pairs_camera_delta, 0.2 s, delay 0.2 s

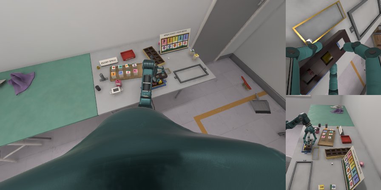R 127 -160 758, 61 17 77, 64 47 -61, 54, tips 0 -36 153, 29 17 152, -33 19 152. Base. Camera 678, 0 -45 -89

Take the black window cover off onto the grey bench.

position x=+41 y=-58 z=+34 rotation rx=-0.4 ry=-0.1 rz=-0.6 grip=-14 thumb thumb_x=+0 thumb_y=+3 thumb_z=-1 index index_x=+0 index_y=+0 index_z=+0 middle middle_x=+4 middle_y=-2 middle_z=-1
